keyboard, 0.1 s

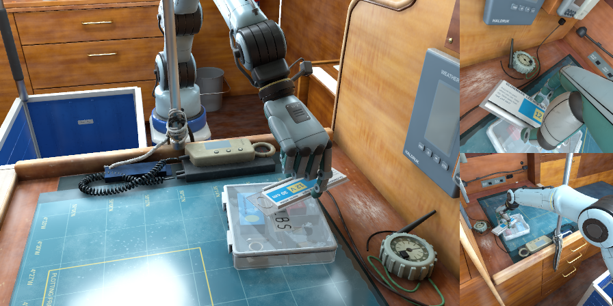R 137 457 666, 0 100 1, 54 0 -84, 36, tips 18 19 148, 18 91 149, 7 54 75, -12 51 67, -26 50 61. Camera 550, 0 51 86, 100 0 0

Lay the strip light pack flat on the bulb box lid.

> a7 f1 s5 e4 x15
